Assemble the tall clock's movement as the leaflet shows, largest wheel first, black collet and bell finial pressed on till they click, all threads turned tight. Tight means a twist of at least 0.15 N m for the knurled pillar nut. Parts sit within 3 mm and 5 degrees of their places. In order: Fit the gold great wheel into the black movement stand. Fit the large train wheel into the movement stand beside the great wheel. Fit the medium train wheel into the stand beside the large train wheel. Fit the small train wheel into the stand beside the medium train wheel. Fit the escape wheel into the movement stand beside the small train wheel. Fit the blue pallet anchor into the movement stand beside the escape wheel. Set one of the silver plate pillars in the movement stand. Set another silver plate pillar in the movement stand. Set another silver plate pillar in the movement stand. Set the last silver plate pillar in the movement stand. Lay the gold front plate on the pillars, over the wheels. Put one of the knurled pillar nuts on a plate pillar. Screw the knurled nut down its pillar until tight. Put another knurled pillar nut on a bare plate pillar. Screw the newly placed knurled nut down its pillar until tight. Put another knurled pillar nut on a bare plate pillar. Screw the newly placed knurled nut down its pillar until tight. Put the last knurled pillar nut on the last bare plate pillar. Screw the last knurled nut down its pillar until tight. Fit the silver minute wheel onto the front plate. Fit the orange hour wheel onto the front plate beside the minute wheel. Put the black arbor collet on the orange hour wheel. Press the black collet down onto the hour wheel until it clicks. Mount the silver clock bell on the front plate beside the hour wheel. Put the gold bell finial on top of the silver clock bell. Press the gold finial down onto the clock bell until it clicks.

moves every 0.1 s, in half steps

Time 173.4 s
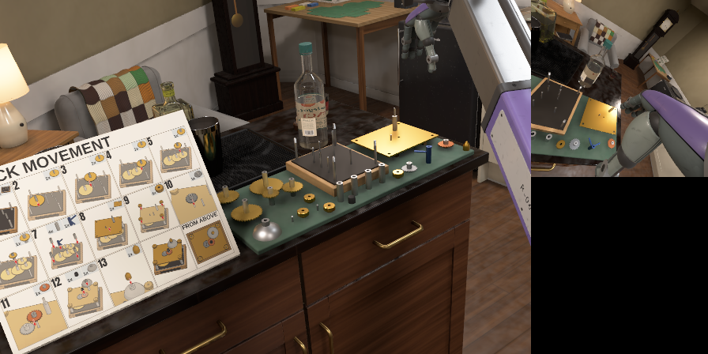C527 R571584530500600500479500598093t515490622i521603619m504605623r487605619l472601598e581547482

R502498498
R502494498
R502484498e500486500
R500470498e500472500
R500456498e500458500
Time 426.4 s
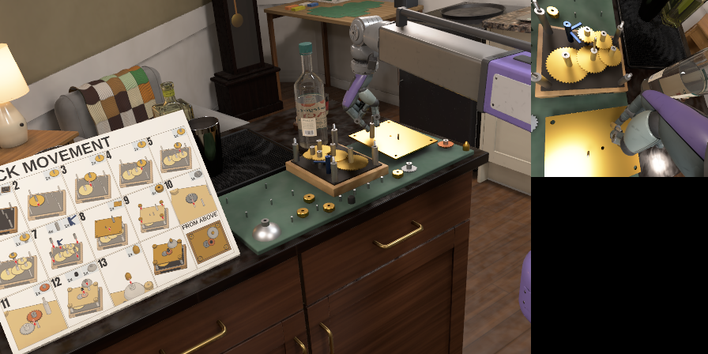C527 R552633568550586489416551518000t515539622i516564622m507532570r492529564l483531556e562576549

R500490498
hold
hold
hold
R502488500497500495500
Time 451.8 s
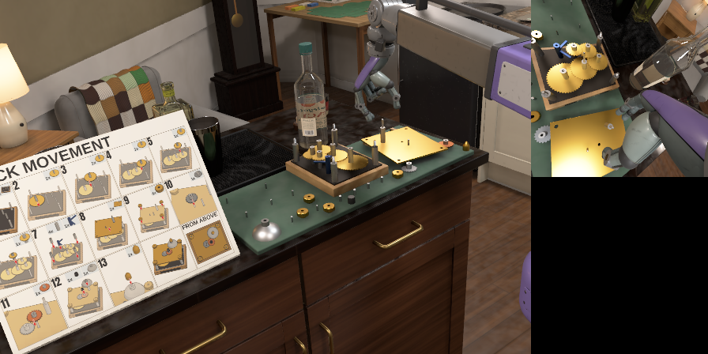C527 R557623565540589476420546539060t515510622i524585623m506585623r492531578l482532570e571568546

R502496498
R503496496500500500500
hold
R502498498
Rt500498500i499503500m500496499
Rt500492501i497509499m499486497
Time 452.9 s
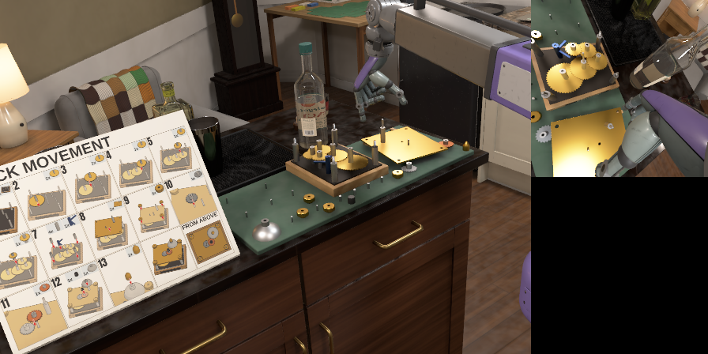C527 R557622565540588476421547539066t515490622i516604618m506538590r492531578l482532570e570568546

Rm500498495
Rt500502500i500498501
Rt500506500i500495502
Rt500509500i500492502
Rt500510500i500491502
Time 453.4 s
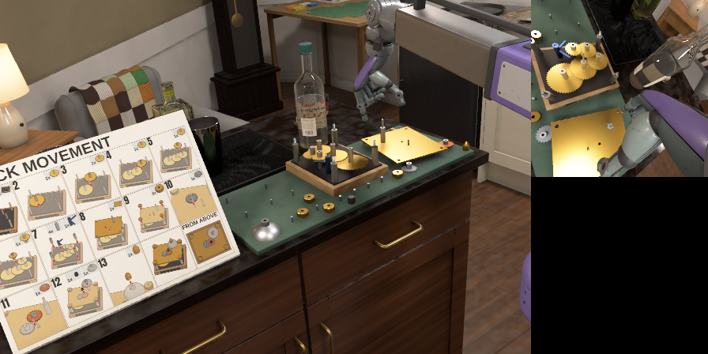C527 R557622565540588476421547539054t515498622i516597620m506536587r492531578l482532570e570568546

Rt500510500i499491502
Rt500511500i500495501
Rt500511500i500495501
Rt500509500i500494501
Rt500506500i500491501
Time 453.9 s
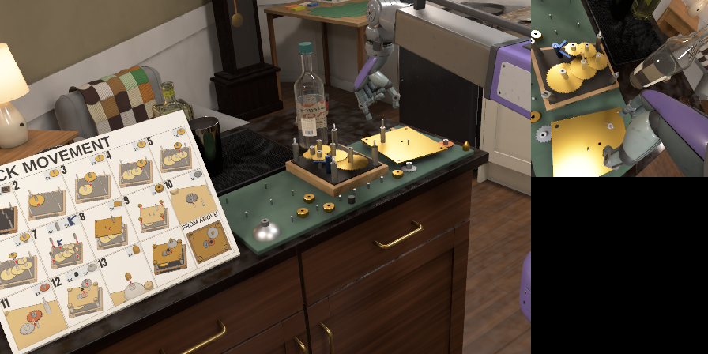C527 R557622565540588476421547539034t515513622i515587623m506536587r492531578l482532570e570568546

Rt500504500i500490501
Rt500504500i500489500
Rt500504500i500489500
Rt500505500
Rt500506500i500495500
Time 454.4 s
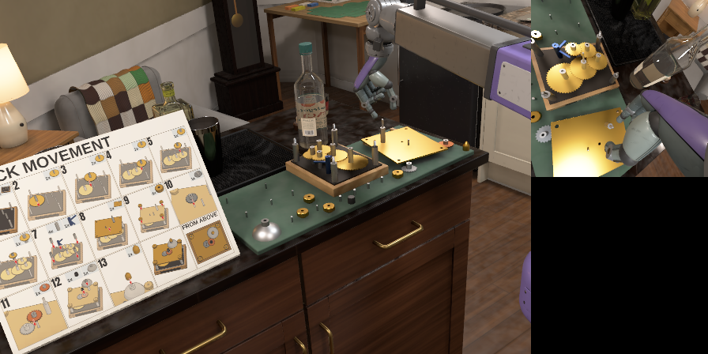C527 R557622565540588476421547539019t515520622i516571623m506536587r492531578l482532570e570568546

Rt500506500i499496500
Rt500500499i500497500
Rt501507498i501488498m500500499r500499498l500500499
Rt500501500i500499500m500500501r500500499l500500501
Rt500501500m500500501
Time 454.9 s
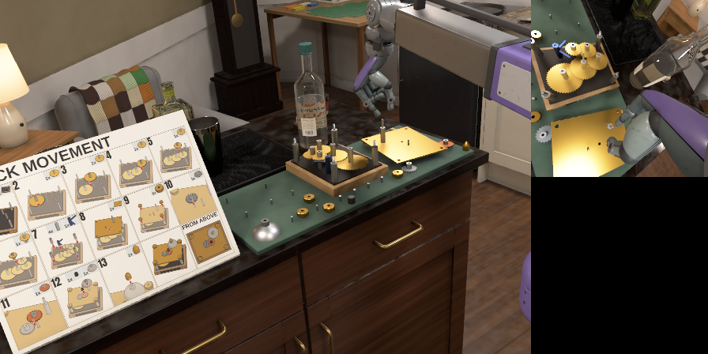C527 R557622565540588476421547539010t515526621i515564622m506536587r492531578l482532570e570568546

Rt500509498i501493499m500499498r500500498l501500499
Rt500500501i500502500m501500500r499500500l500501500
Rt500500501m500501500
Ri499507501m500501501r500500501
hold
Rl501500501
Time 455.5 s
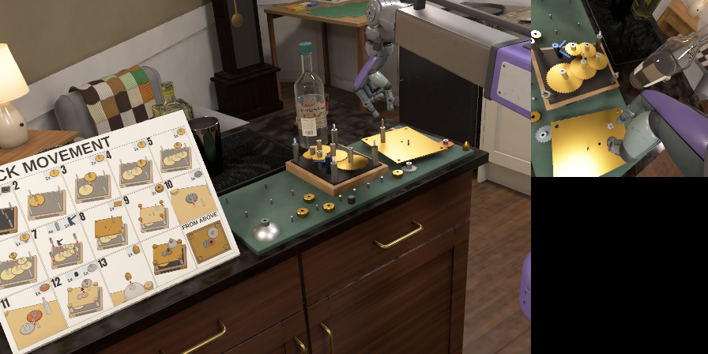C527 R557622565540588476421547539010t515527622i515568623m506537587r491531578l482533570e570568546

hold
R503504496
R503514496
R503526496500498500500
R502534498
R502542498
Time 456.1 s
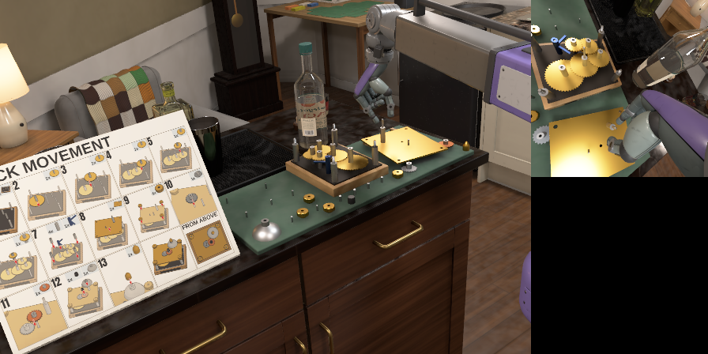C527 R557627564541588476421547539010t515527622i515568623m506537587r491531579l482532571e570572546

R503546496
R503542496
R502532498
R502520498
R502510498
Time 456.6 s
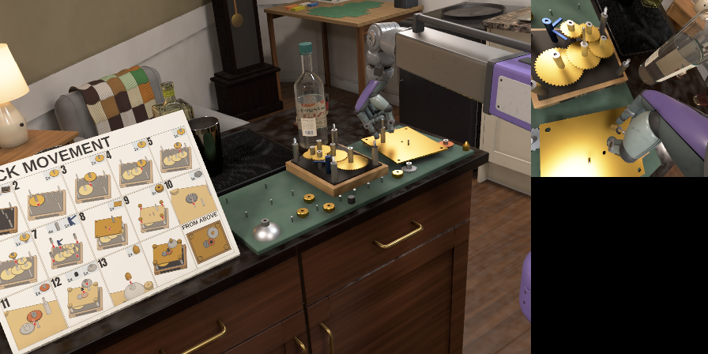C527 R557637564541588476421547538010t515527622i515568623m506537587r491531579l482532571e570581546

R502506498
hold
R502500498
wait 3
R502500498
R500502498
hold
R502502498i500502500
hold
Ri500503500
Ri500504500
hold
Ri500505500
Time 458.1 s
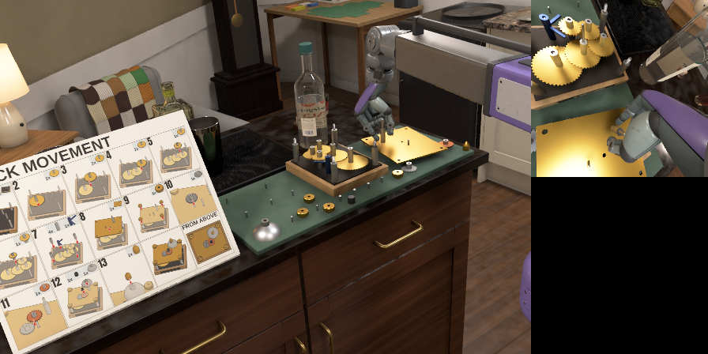C527 R557638564540588476421547539009t515527622i515566623m506537587r491531579l482532571e570582546

Rt500504500i500498500
Rt500505500
Rt500505500i500499500
Rt500505500i500498500
Rt500505500i501496499
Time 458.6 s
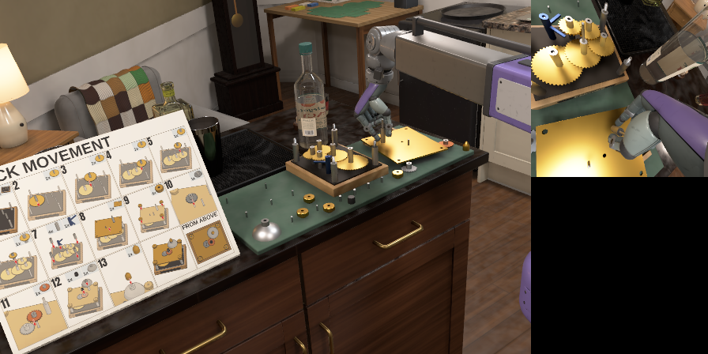C527 R557639564541588476421547539002t515533622i516564622m506537587r491531579l482532571e570582546

Ri501496499
Rt500501499i500499500
Rt500505498i500496500m500499498r500499498l500500499
Rt501508496i501492498m500498496r500499496l501499496
Ri501492498m500498496l502499496
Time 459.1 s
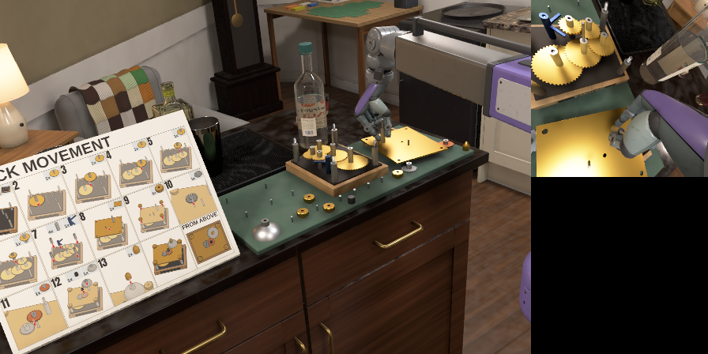C527 R557639564541588476421547539000t515535622i516562622m506536585r492531577l482532569e570582546

Rt500509497i501491498m500498496r500499496l502499496
Ri501492498m500498496r500499496l502499496
Rm500499496r500499496l501499496
Rm500499496r500499496l501499496
Rm501499496r500499496l501500497
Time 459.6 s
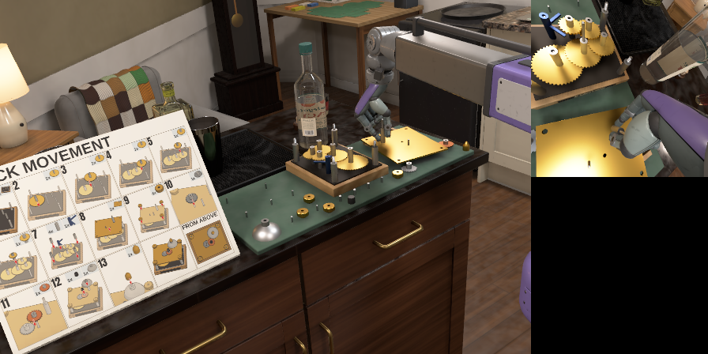C527 R557639564540588476421547539000t515535621i516561622m506533578r492529572l484530562e570582545

Rm501499496r500499496l500500497
Rm500499496r500499496
Rm500499496r500499496l500500498
hold
Rt501508497m500500497r500500497l500501499
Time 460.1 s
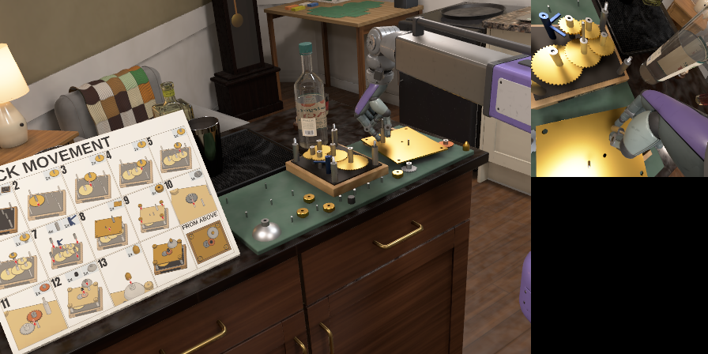C527 R557639564540588476421547539000t515535621i516561622m507532571r492528566l483531557e570582545

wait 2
Rt501514495i502486496m500501500r500501498l501500501
Rt503522491i504478493
Rt503522490i504477492
Rm500500499r499500498
Rt502519492i500482494
Rt502512496i499490497l500500499
Rt502510497i499492498
hold
Rt503513495i501489497l501500501
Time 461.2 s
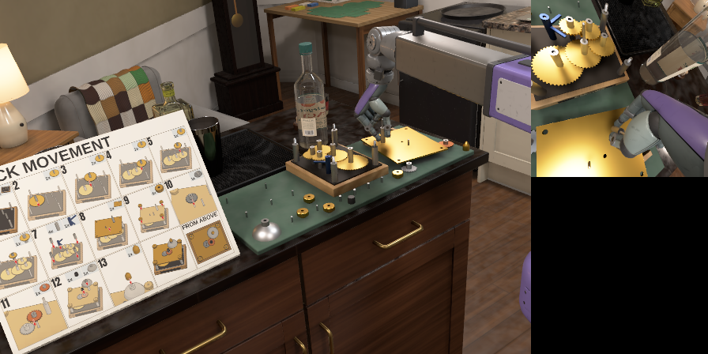C527 R557639564540588476420547539000t515535622i517560622m507533570r492528564l483531556e570582545

Rt504517493i502486496
R504496499t504519492i502483495
R504494499t504521491i502481494
R502492498t505523489i503479492
R502490498
R502488498
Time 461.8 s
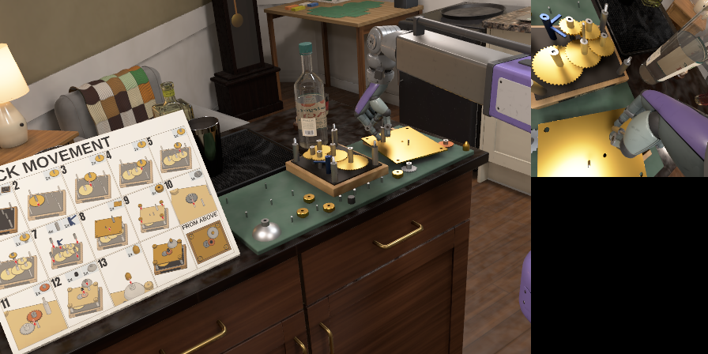C527 R557638564540588476420547539000t515536621i517560622m507533570r492528564l483531556e571582545

R502486498t505522490
R500486498
R500486498499500496500
R500486498
R502486500
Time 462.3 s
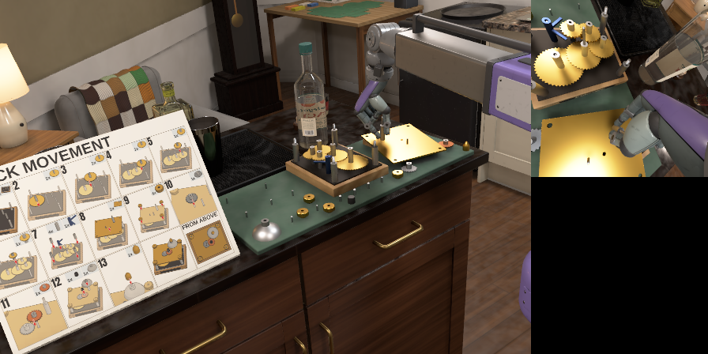C527 R557637564541588476421547539000t517537621i517561622m507533570r492528564l483531556e570580545

R502486500498500498500
R500484500t502520491i503476492
R500486498499500496500
hold
hold
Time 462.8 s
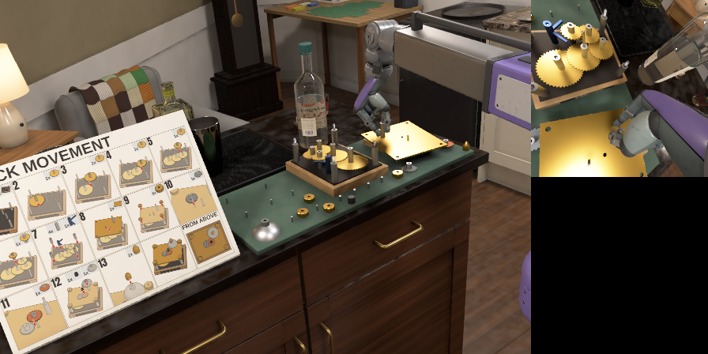C527 R557635564542588476421548539000t516537622i518559622m507533570r492528564l483531556e569579545

R502494500498500498500t503522490
hold
hold
hold
hold
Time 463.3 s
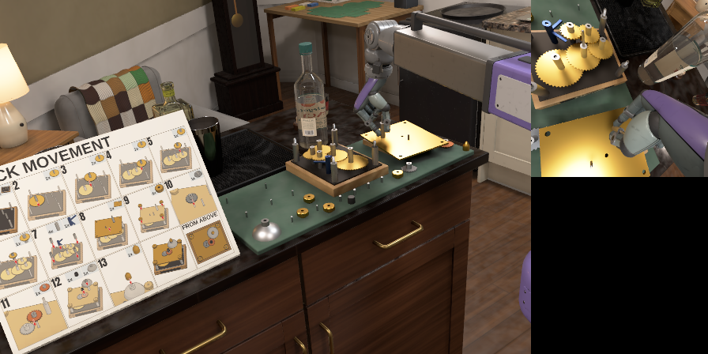C527 R557635564542587475421548538000t516537622i519559622m507533570r492528564l483531556e569579546

hold
Rt505522490
hold
hold
hold
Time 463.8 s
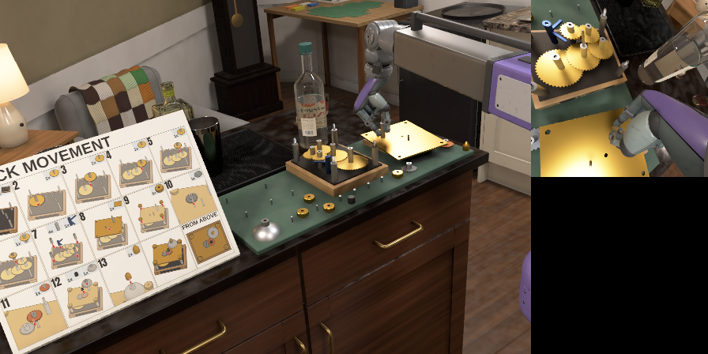C527 R557635564542587475421548538000t516537622i519559622m507533570r492528564l483531556e569579546

hold
hold
hold
hold
Rt506522489
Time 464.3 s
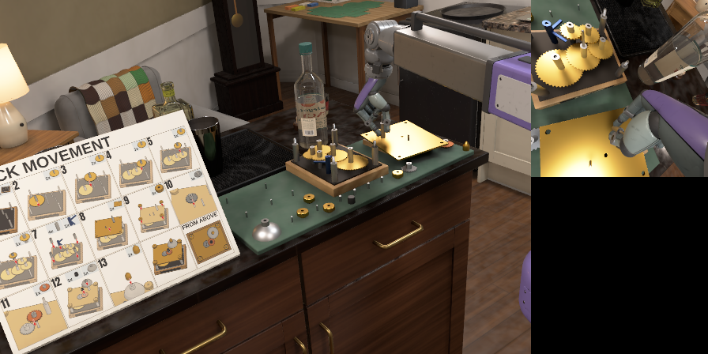C527 R557635564542587475421548538000t516537622i519559622m507533570r492528564l483531556e569579546

hold
hold
hold
hold
hold
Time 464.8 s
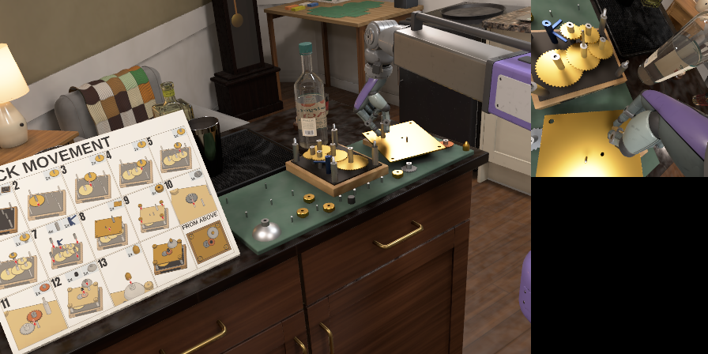C527 R557635564542587475421548538000t520541620i519553620m507533570r492528564l483531556e569579546

hold
R500502500500498500500t498522491i502481491
R500504502
R500500502500498500500i503480491
Rt500522490
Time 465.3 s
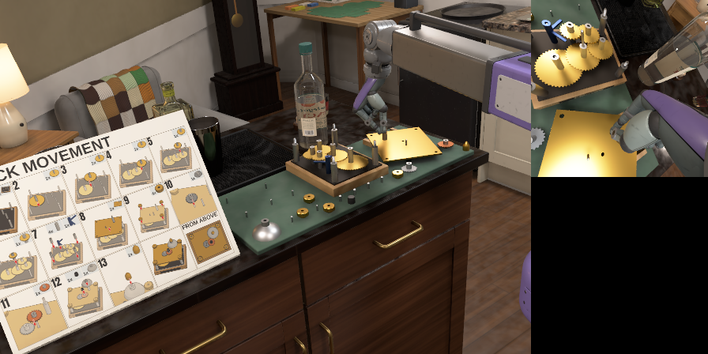C527 R557635565543587476421549537000t518544621i517553620m507533570r492528564l483531556e569579547

Ri504479490
Rt500523489i504479490
R502492498t499517492i503484493m500499498r500500497l500500499
R502484498t498507497i502492497l500500498
R502478498t498501499i501498499m500499499r500500498l501500500
R502478498m500500502r500501501l500500502
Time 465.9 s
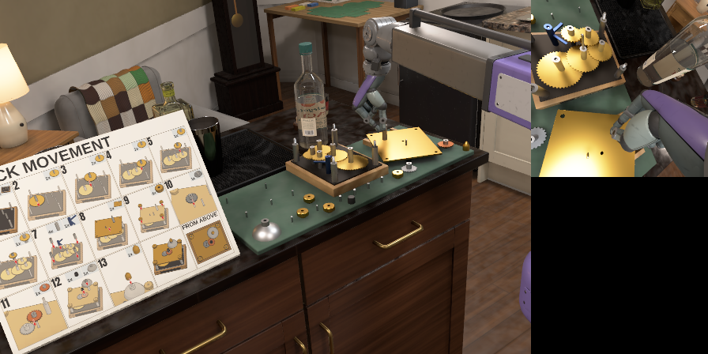C527 R557633565543587476421549537000t518544621i518555621m507532570r492528562l483531554e568577547

R502484498t498498500i500500499m500500503r500501502l500500505
Rt498490501i499507502m500500507r500501506l500501510
Rt498483501i498514503m500501511r499501511l501500510
Rt499484500i498514502m499503512r499501507l500501507
Rt499490500i498508501m499503509
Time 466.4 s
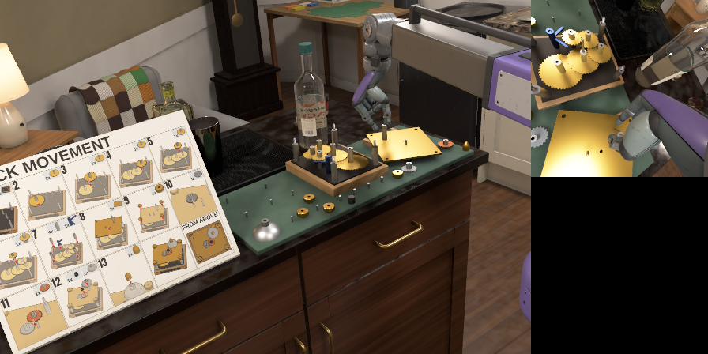C527 R557631565543587476421549537007t515529622i516568623m507534581r491530574l482531565e568576547

Ri499502500m500503505r500501503l500501502
Rt500499500r500501503l500501502
Rm500501501r500501503l500501502
Rl500501504
Rt500501500i500499500r500500501
Rl500500501
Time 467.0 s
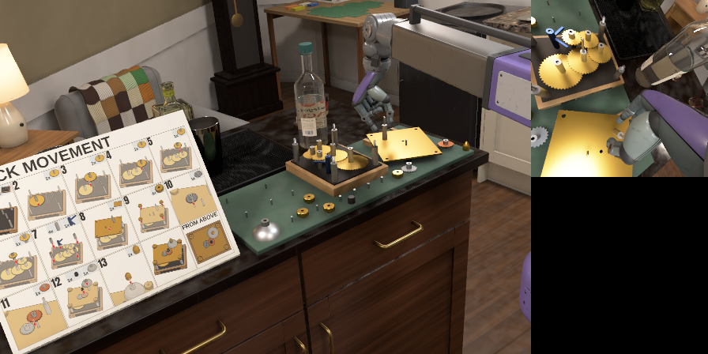C527 R557631565543587476421549537013t515525622i515570623m506536586r491531578l482533570e568576547

Rl500500501
hold
R504496499500504500500
R508496503502514500500
R513496508504524501500
R514498512506534501500
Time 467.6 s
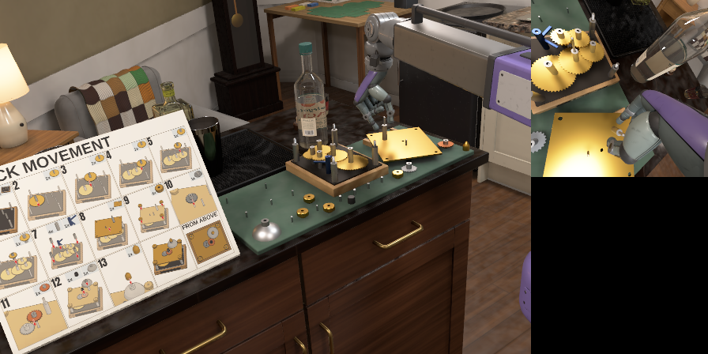C527 R558631566540588472426548547012t515526622i515569623m506536586r491531578l482532570e570576547

R514502512506536501500
R513510508504526501500
R509520506502516500500
R506524501
R502524498
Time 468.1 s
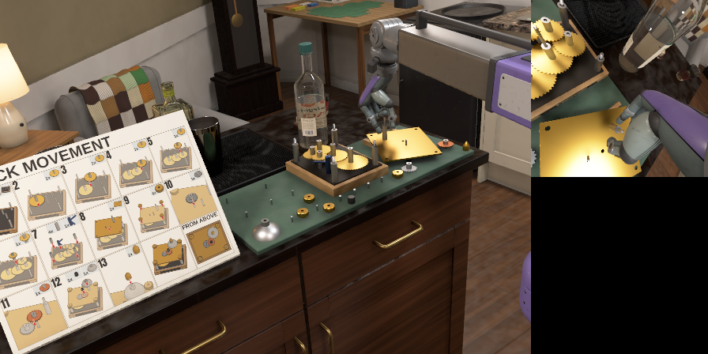C527 R559636568534588468435547560012t515526622i515569623m506536586r491531578l482532570e572579547

R502516498
R500508498
R502502498
R502500498
R502500498
hold
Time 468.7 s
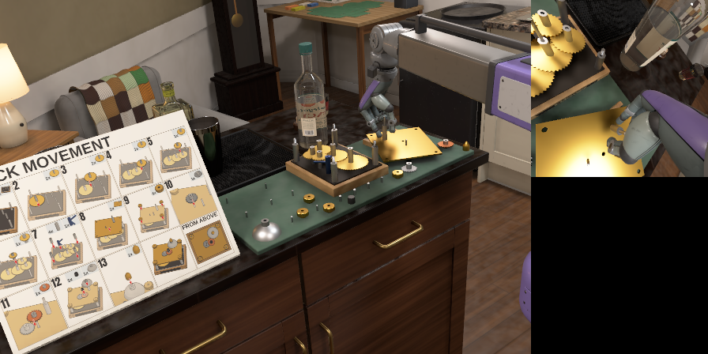C527 R559638568534588468435547560012t515526622i515568623m506536586r491531578l482532570e572581547

hold
R503500496t500501501i500498500
R503502496t500501500i500496500
Rt501509498i502489498m500499498r500499497l501500499
R502500498t502518494i503482496m500498496r500499496l501499496
Rt500501500i500503500m500500501r500501500l500500501
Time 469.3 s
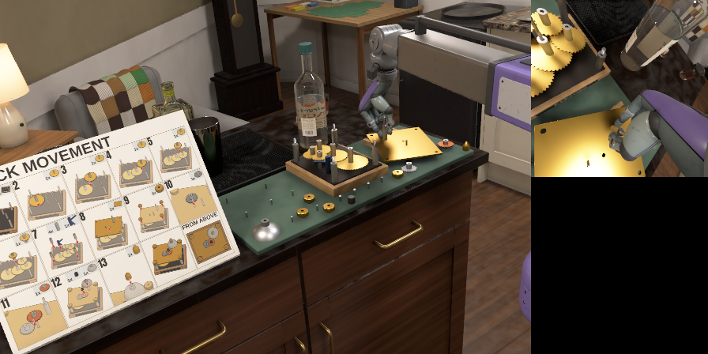C527 R559639568534588468435547560000t516534620i516560622m506535584r491531576l482532568e572582547

Ri499505501r500501501
Rt500502500i500498500m500500501r500500499l501500501
Rt500510497i501490498m500498496r500499496l502499496
Rt499498501i499502500m500501500r500500501l500501501
R502498498t499498501i500499500m500501502r500500502
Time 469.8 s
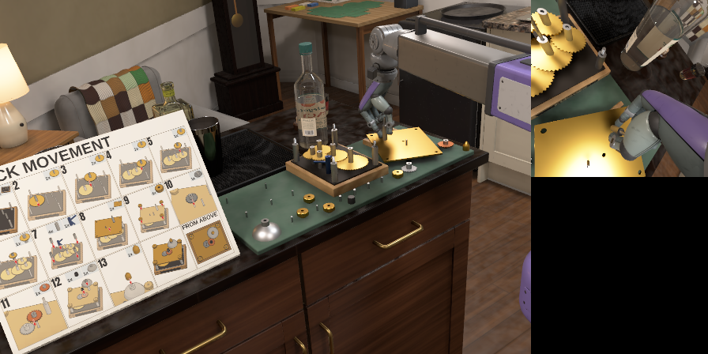C527 R559639568534588468435547560002t515533621i516563622m506536585r491531577l482532569e572582547

Rt500503500i501494499m500501501r500499500l500501501
Rt501508498i502490498m500498496r500499496l502499496
Rt501506498i501493498r500499496l502499496
Rt500508498i501491498m500498496r500499496l502499496
Ri501490498m500498496r500499496l501499496
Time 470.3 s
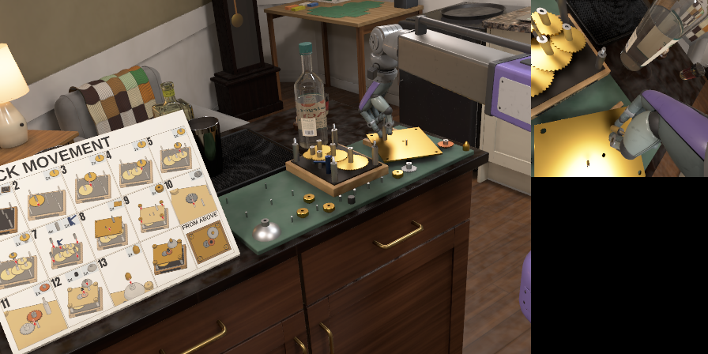C527 R559639568534588468435547560000t515535621i516561622m506534581r492530574l483531565e572582547

Rm500499496r500499496
Rt501507498m501499496r500499496l501500496
Rm501499496r500499496l501500497
Rm500499496r500499496l501500497
Rt501508497m500499496r500499496l500500498
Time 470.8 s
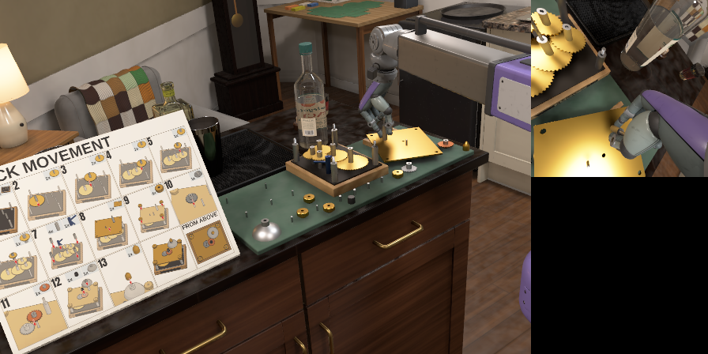C527 R559639568534588468435547560000t515534622i516560622m507532575r492528568l484530559e572582546

hold
Rm500500497r500500497l500501499
hold
hold
Rt501514495i502485496m500501500r500501498l501500501
Rt503520491i504478492m500501500
Rt503521491m500501499
Rt503522491i504477492m500500499r499500498
Rm500500499l500499500
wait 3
R502494498
hold
R502492498
R502488498
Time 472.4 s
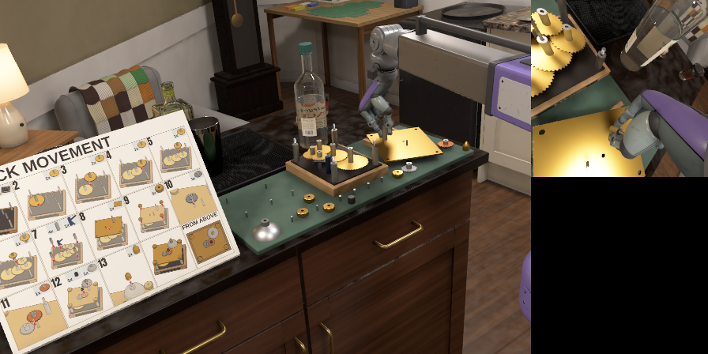C527 R559639568534589468435546560000t516535622i517558622m507533570r492528564l483530557e572582546

R502486498
R502486498498500498500
R502486498
R502486500496500497500
R502486500496500497500
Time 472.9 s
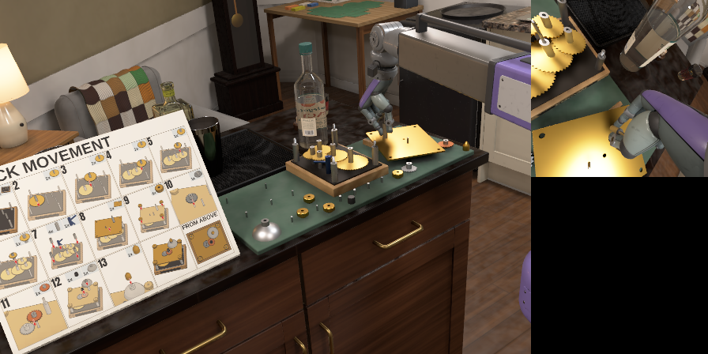C527 R559637568534588468435547560000t516534622i517558622m507533570r492528564l483530557e572580546

R500484500497500495500
R500484498
hold
hold
R502494500496500497500
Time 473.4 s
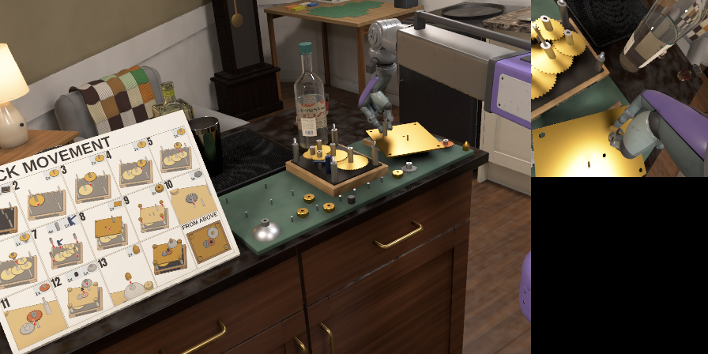C527 R559636568535588467436548560000t516534622i517558622m507533570r492528564l483530557e571579547

hold
hold
hold
hold
hold
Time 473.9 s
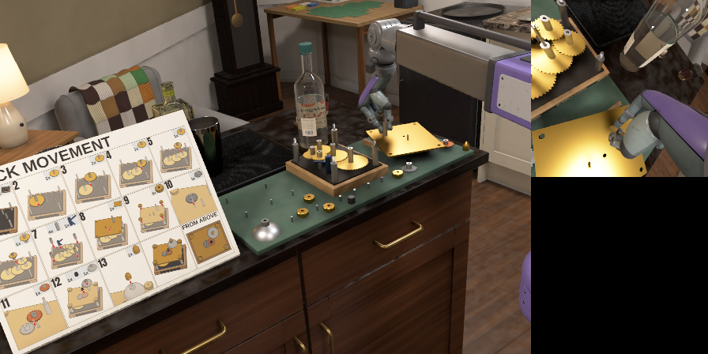C527 R559636568536587467436549559000t516534622i517558622m507533570r492528564l483530557e571579547

R500492500498498498500t503523490i503479492l501501500
hold
R498492500498496498500
R496494501498494498500
R493494503498492500500
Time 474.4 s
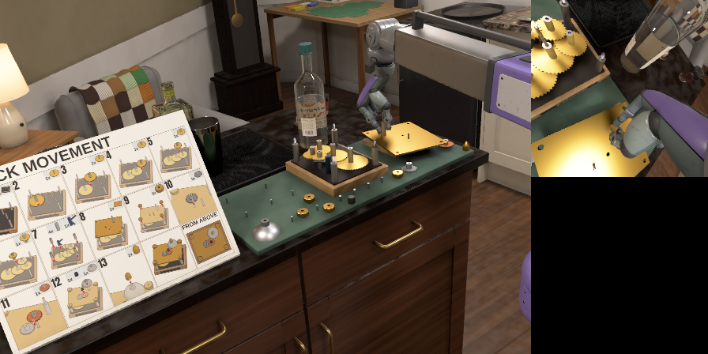C527 R558635568537587468434549557000t515536621i519560622m507533570r492528564l483531556e570579548

R493494503498490500500
R493492503500488498500t506521490i501477491
R493492503500488498500
R493492505500488498500t509521490
R491494505498488498500
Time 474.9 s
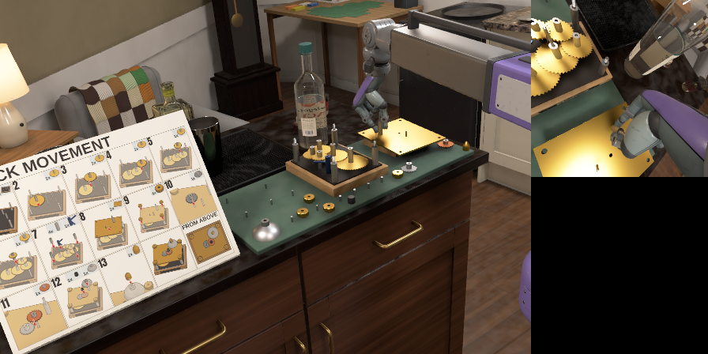C527 R556635570539587472429549551000t514536621i516560622m507533570r492528564l483531556e568579549

R491494505498486498500
R491494503500486498500
R493492503500488498500t501521490i504477492
R494492501498490498500
R496494501498492500500
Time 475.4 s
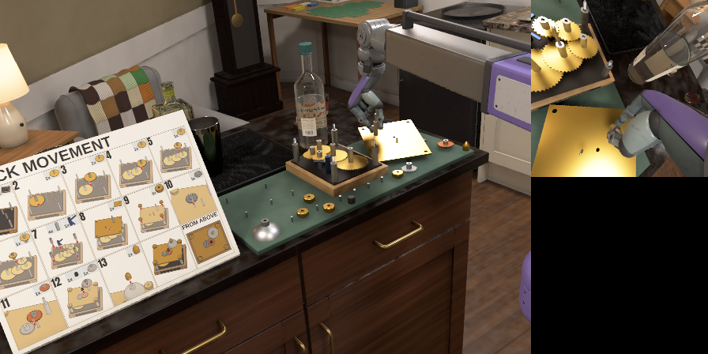C527 R554635571543587476424549543000t520536622i517560622m507533570r492528564l483531556e566579551

R496494501498494500500t499521490
R498494502498496500500
R498492500498496498500
hold
hold
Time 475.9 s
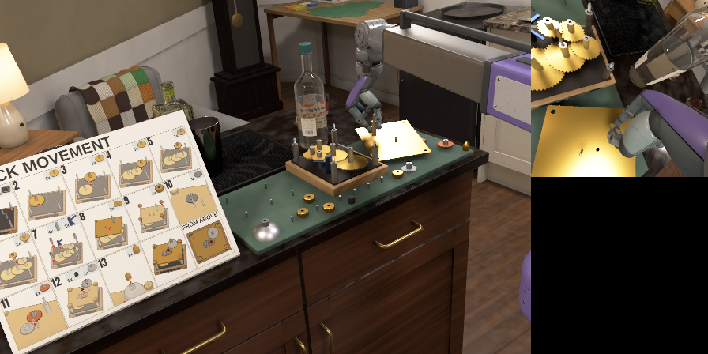C527 R553635572544587478422549539000t519536621i518560622m507533570r492528564l483531556e565579552

R502494500
hold
Rt498521490
hold
hold
R501500496t502519492i503478491
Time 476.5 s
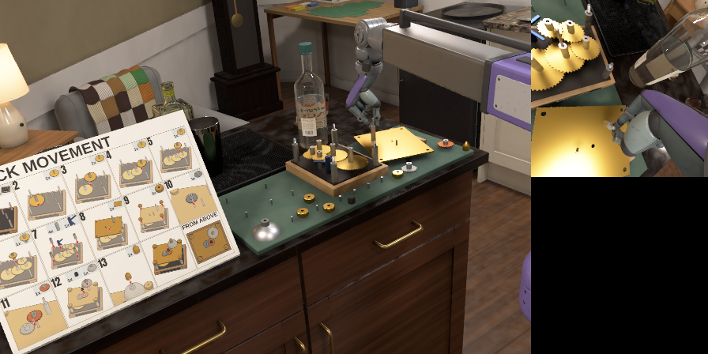C527 R553635572544587478422549539000t515543618i518552620m507533570r492528564l483531556e565578552

R502512498502500502500t503517494i502481491
R502514498
Rt504518492i504481491
Rt504518492i503480491
hold
R502492498t504517492i504481491m500500499r500500498
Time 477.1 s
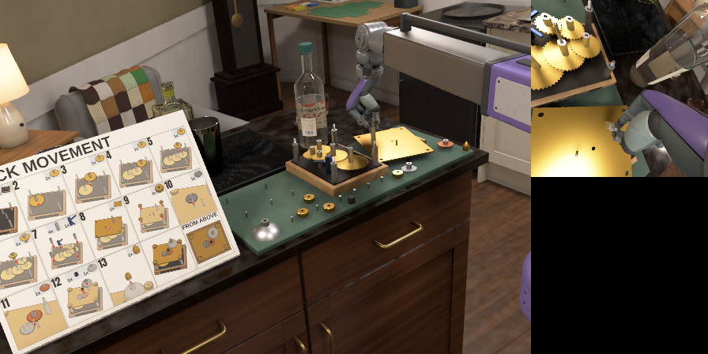C527 R553637572543588478422548540000t514543620i518551620m507533570r492528564l483531556e565581551

R502474498t503510496i502490496m500499498r500500497l500500498
R502456498t502501500i501498499l500500499
R502442498i501498499m500500501r500501500l501500503
R500440500504502499500t501501500m500501505r500501503l501500506
R492448499513504494500m500501506r500501504l501500506
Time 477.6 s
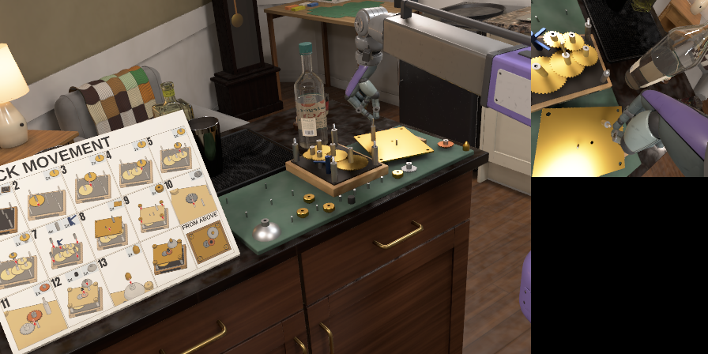C527 R553627572543588479422548540000t514542621i518553620m507533571r492529565l483531557e565572551

R486460498522508489500t500495501i499505501m500502510r499501507l500500509
R480470497529510486500t500499501m499503514r499502511l499502512
R480474499531510487500t500501500i498512502
R482482499526508490500
R490488498519504493500i499507501m500501503
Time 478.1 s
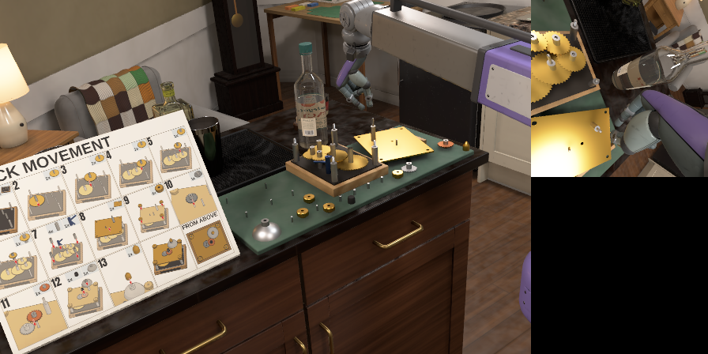C527 R548620572551586494430545556000t515540622i516564622m506536585r491531578l482532570e556566540

R496492497511502496500t499503500i499504501
R500494498507502497500
R500496498t500503498m500500501r500500499l501500500
Rt499506497i500497499m500499497r500499496l501499497
Rm500498496l501499496
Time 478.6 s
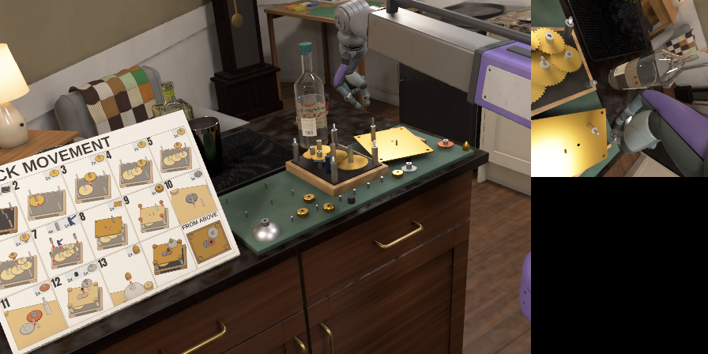C527 R547619572553585498432543560000t515542621i515567623m506536585r491531577l482532569e554566538

R502496498m501498496r500499496l501499496
Rm501498496r500499496l501500497
Rr500499496l501500498
Rr500499496
Rm500498497r500500497
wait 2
Rt499500500i500503501m500499499
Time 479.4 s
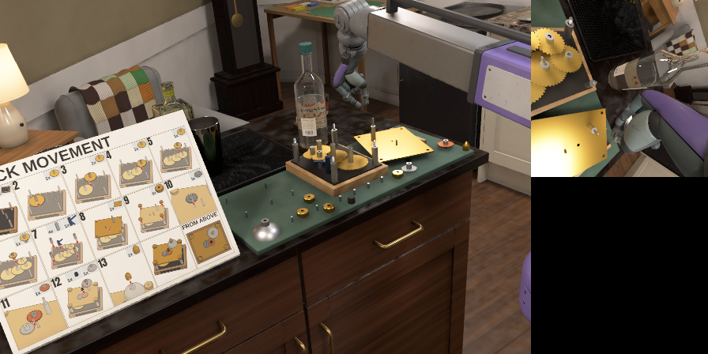C527 R547619572553585498432543560000t515543621i516565622m506536582r492530571l483531563e554566538

Rt498487504i501514502m499504511r500500499
Rt498468505i503524500m498524533r500500502l501500502
Rt497459502i504530497m498556539r500501503l500500504
Rt501465498i505520497m501557527r500501503l500501506
Rt502477497i505514497r500501503l500501506
